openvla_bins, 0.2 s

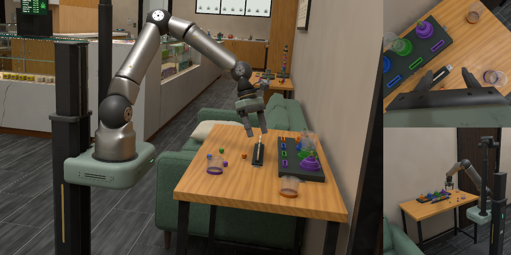R 233 16 1456, 24 97 -6, -72 14 -68, 72. Base. Camera 488, 6 -97 -25

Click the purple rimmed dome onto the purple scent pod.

95 135 108 128 138 130 167 128 128 128
